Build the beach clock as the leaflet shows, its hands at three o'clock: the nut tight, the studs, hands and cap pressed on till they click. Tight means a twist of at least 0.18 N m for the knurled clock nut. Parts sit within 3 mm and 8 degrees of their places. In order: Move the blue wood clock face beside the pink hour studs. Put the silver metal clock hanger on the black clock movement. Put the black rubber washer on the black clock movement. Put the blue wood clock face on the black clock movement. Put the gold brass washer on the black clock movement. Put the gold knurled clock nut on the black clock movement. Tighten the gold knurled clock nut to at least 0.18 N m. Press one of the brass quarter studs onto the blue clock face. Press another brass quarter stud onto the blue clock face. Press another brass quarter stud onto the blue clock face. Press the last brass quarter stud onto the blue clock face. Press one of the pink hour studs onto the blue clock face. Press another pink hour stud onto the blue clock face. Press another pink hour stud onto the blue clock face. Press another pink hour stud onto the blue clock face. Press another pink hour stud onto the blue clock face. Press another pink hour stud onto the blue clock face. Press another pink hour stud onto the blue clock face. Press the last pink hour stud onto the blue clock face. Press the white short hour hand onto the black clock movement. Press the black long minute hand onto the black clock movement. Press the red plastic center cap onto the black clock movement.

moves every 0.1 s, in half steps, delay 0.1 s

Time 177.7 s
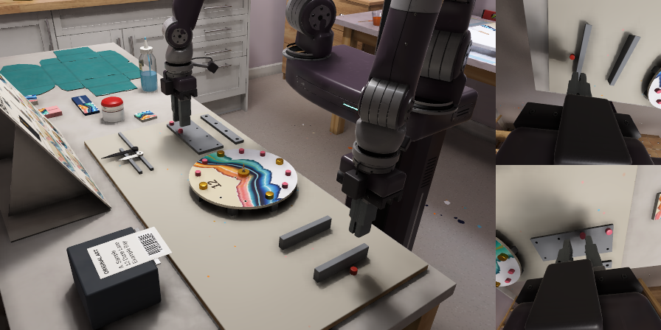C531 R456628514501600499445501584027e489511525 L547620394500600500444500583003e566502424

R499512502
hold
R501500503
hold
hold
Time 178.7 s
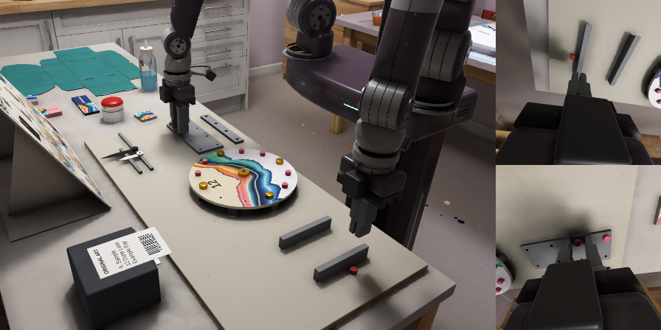C531 R456634515500600500445500584027e486514525 L547620394500600500444500583003e566502424

hold
hold
R502498501500500500480
hold
hold
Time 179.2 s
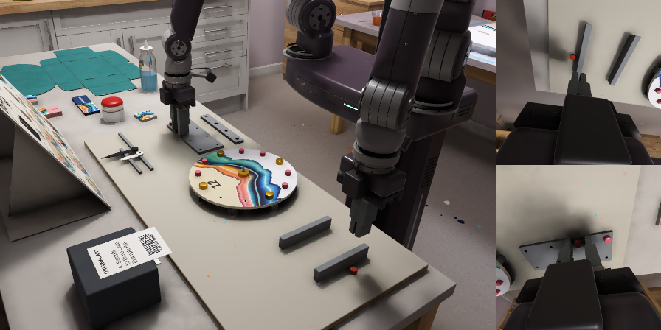C531 R456635515500600500445500584012e486515524 L547620394500600500444500583003e566502424

R501498503
R501496503
R502484501500500500495
R504474495
R514476478
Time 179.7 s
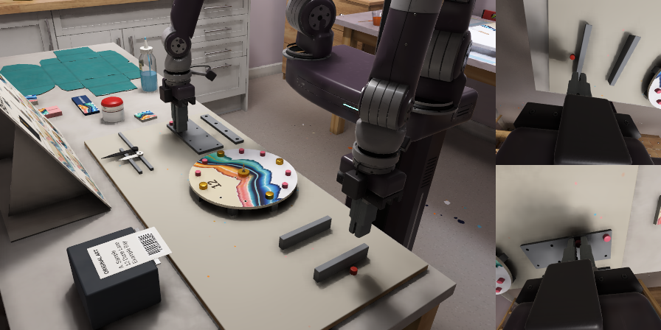C531 R456632514500600500445500584011e488513525 L547620394500600500444500583003e566502424

R525480456
R537480433
R544480414
R550480406
R551480404
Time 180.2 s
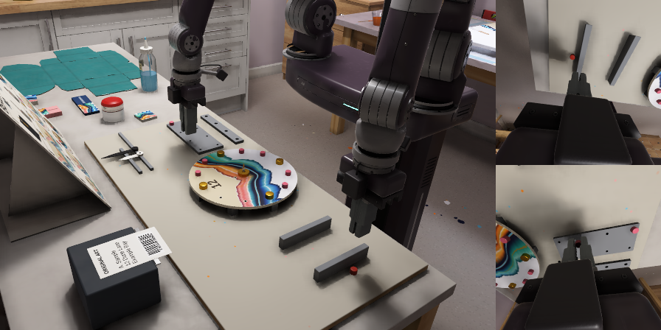C531 R466627495500600501445499584011e496509514 L547620394500600500444500583003e566502424

R550482406
R550488406
R551494404
R551498404
R551498404
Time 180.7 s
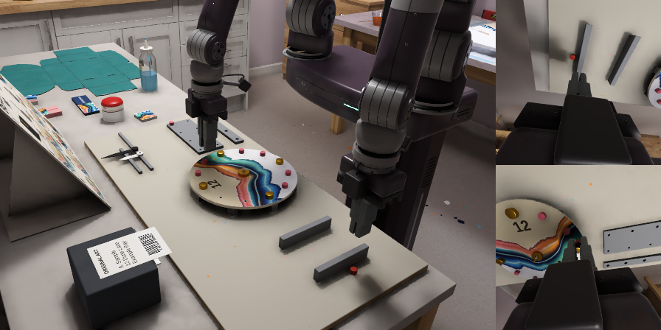C531 R480624469500600502445498584011e506510500 L547620394500600500444500583003e566502424

R551498404496500498500
R551500404
R550500406
R547500409
R544500414
